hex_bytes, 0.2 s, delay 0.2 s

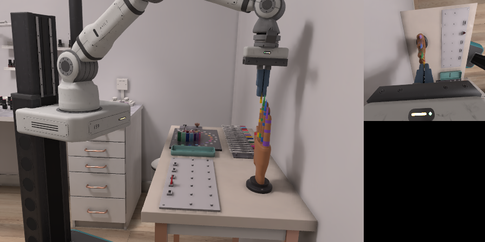R 223 103 845, -1 100 0, -100 -1 5, 2. Base. Camera 361, 1 22 98, 100 -3 0

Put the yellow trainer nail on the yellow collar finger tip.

8017F2849800800800FFF800800800
